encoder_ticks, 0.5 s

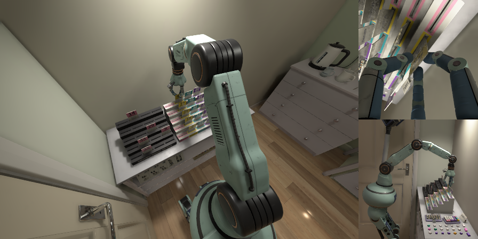R joints 11 36 70 0 68 -12, 572 -117 1012, -4 -1 -100, 100 2 -4, 19, tips 0 -18 146, 15 8 146, -15 9 146. Torso joints 281. Base. Head -29 52. Camera 38 174 1525, 54 -30 -79, -48 -88 0
2174,2463,2848,2051,2824,1911,19,0,-18,146,15,8,146,-15,9,146,281,0,0,2048,1720,2638

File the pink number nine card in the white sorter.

2170,2430,2837,2054,2866,1913,19,0,-18,146,15,9,146,-16,9,146,281,0,0,2048,1721,2637
